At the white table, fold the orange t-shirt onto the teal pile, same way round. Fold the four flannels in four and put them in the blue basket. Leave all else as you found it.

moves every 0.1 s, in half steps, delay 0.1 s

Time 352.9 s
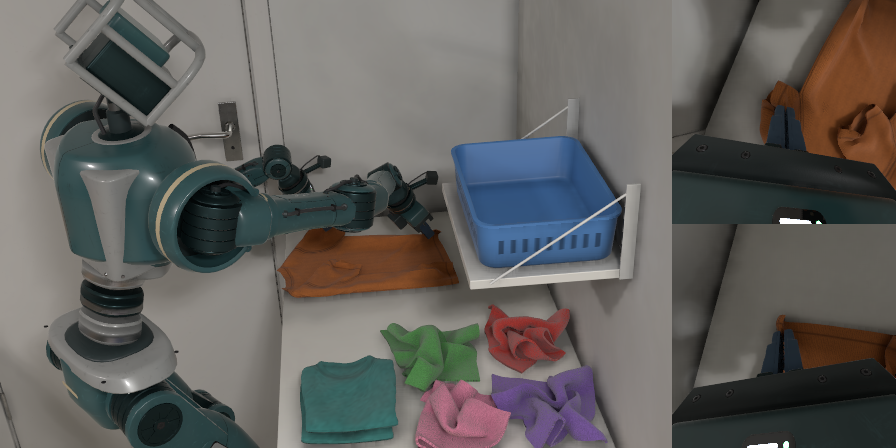C529 R534767715543583535548512413004e494699625 L477760722544588520521512403002e382738711

R501490484507498504500 L502480456509498505500
R502492482506498506500 L503484454509500503500
R500494481506498506500 L501488454508500503500
R500494481506496506500 L501492454507500504500
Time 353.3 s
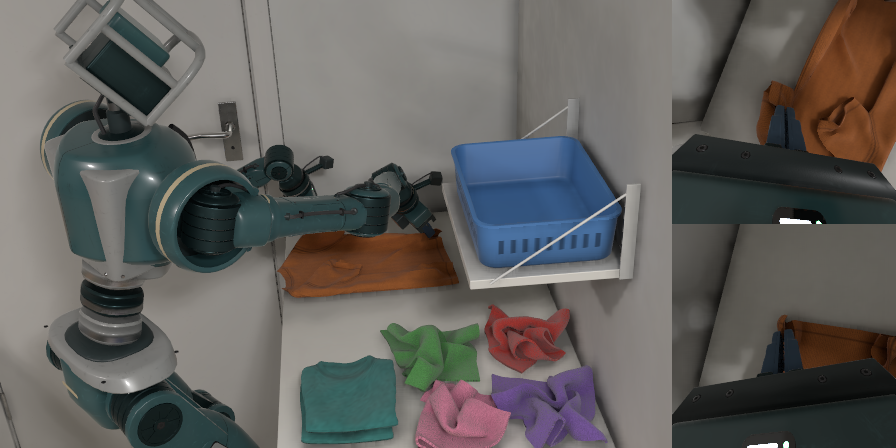C529 R534765711539583540548518414004e500698618 L477756713541587526521519404002e386739708

R500498481506496506500 L501496454509500505500
R501500479507498504500 L501500454509498503500
R500502481507498504500 L500504451508498503500
R500502481506496506500 L500508451507500504500
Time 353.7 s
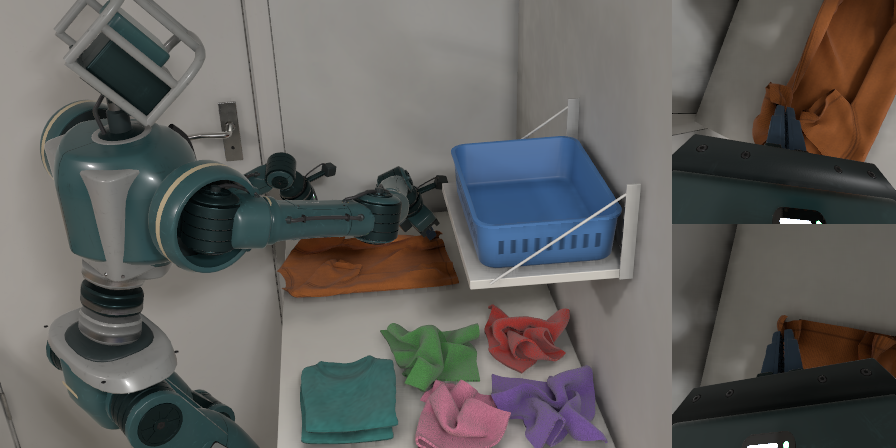C529 R534764707535582545549525417004e503698611 L477756702538587532522525406002e390740703

R500504481506496506500 L501510454509500505500
R500506481508498507500 L500512456509500505500
R500508481508498507500 L500516456509500503500
R501512484508496507500 L501524460511498504500
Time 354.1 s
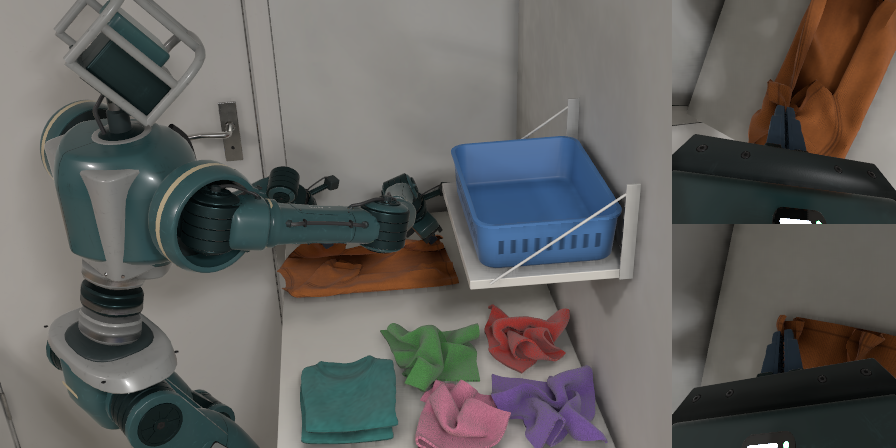C529 R534765703531581550550531419004e505699604 L477757693536586537521531407002e394741698

R501514485510496508500 L499532466513498506500
R502518488510496508500 L501536473511500506500
R499518489508496507500 L500540477511500506500
R500516494507498504500 L499534483508500503500
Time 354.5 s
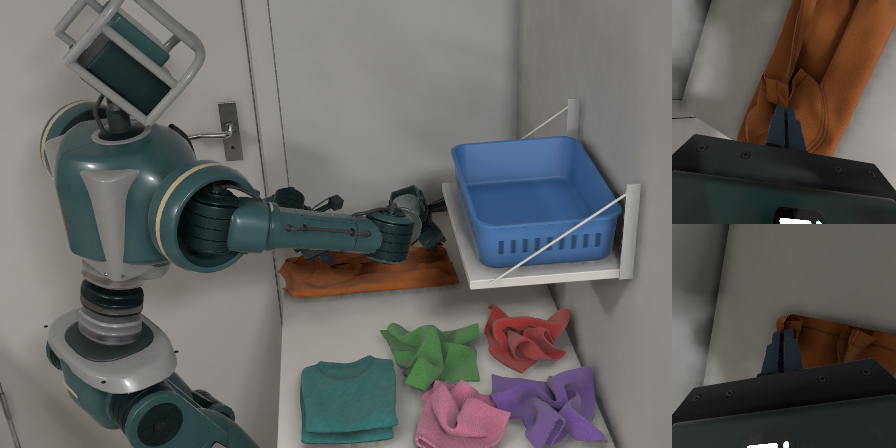C529 R534768700525579556550539423004e506702599 L477764687532584544520539410002e395742694

R501512496505498504500 L499526489506500502500
R501508498 L499514496
hold
hold
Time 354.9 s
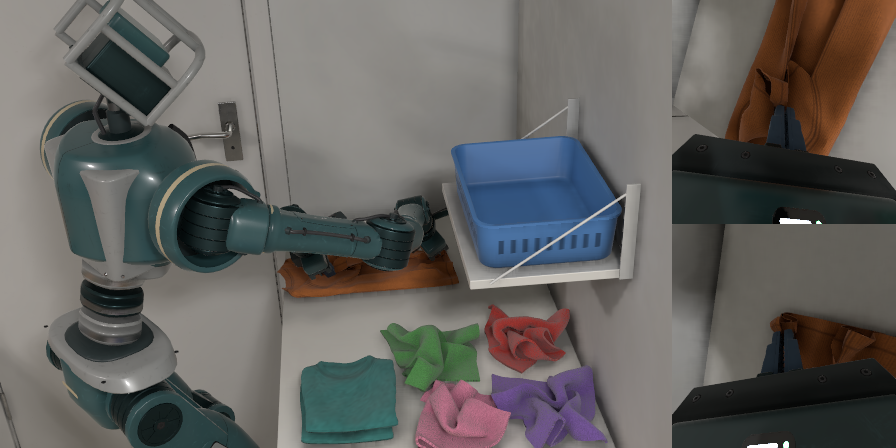C529 R534770700522578558550542424004e506703598 L477769685531583547520543412002e395743692

hold
R501496498501500498518 L501496498503498499520
R499492496 L501492498
L501492498
R500496500
